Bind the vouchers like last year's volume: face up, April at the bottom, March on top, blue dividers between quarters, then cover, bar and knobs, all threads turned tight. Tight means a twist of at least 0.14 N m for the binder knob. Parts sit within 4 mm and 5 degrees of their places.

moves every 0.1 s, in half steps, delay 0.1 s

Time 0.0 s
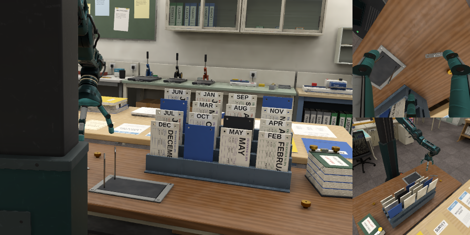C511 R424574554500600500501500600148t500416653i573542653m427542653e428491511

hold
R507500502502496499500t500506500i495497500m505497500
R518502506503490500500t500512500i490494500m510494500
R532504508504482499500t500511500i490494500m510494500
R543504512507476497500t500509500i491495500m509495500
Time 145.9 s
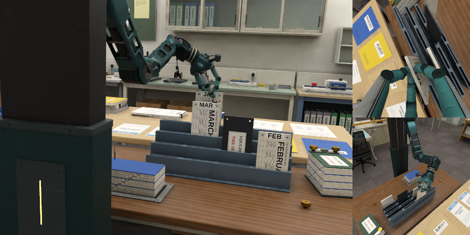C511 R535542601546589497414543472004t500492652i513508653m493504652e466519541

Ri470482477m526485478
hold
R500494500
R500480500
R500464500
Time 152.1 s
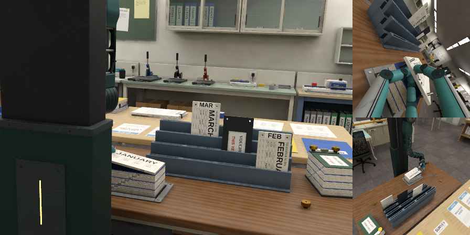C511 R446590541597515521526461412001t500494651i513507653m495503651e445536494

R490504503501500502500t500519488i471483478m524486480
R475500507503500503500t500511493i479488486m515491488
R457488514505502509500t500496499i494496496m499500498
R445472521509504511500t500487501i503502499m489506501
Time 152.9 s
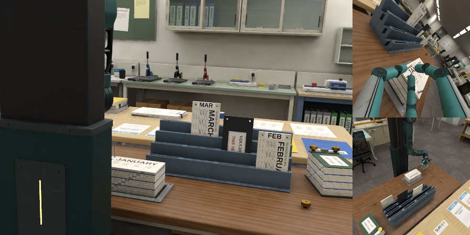C511 R439580547596526514520477405021t500481652i516509652m484509653e442536495

R606446517535532518500
R618452516537532517500
R622456515537532514500
R624460511534532514500
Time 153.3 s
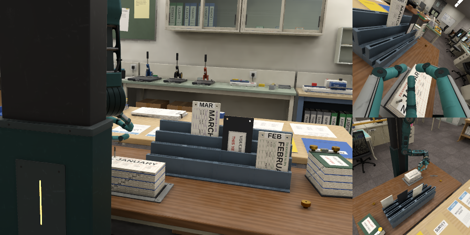C511 R462569550592538499497504400023t500480652i517510652m483510652e451536486

R628464510534530514500
R630466508534528514500
R630468508533528512500
R629470507533528512500
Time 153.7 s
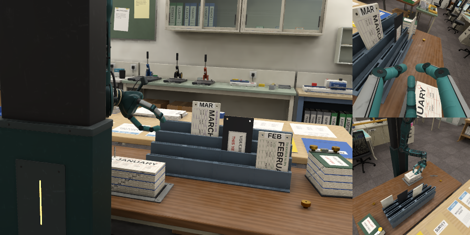C511 R489562552586550488472526407023t500480652i517510653m483510652e447534477

R630470506533528512500
R629472504531528513500
R632474504531526513500
R635474502530526512500
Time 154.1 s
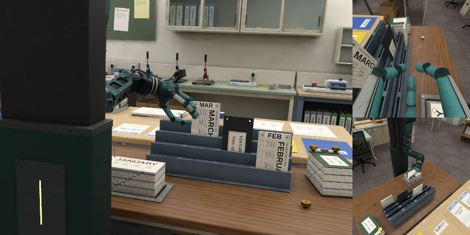C511 R516556552577562483450541424023t500480652i517510653m483510652e440536485

R635476499528526513500
R633480496530524515500
R633482496530524515500
R635484492528522516500
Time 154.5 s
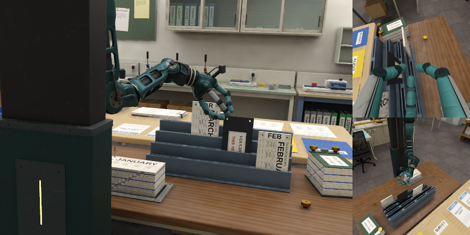C511 R545552552566573484432549445023t500480652i517510653m483510652e449536502

R634490488528520519500
R633498483526518520500
R620512480522514518500
R603528479518508516500
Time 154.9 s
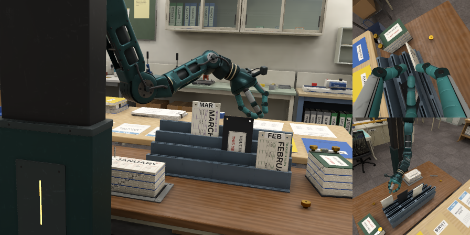C511 R572551549553584490419547465023t500480652i517510653m483510652e471529513

R573546482514504512500
R542554489509502508500
R517554496
R506546501
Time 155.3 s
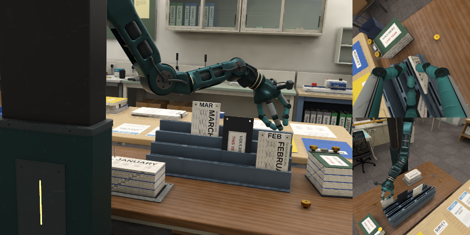C511 R586560546546589496414543472023t500480652i517510653m483510652e485523515

R500536500
R497526500
R497516500
R500506500
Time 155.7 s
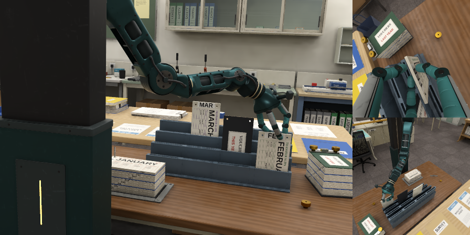C511 R586567546546589496414543472023t500480652i517510653m483510652e485523515

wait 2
Rt500503500i497499500m502499500
Rt500505500i496497500m504498500
Rt500505500
Rt500505500i495497500m504498500
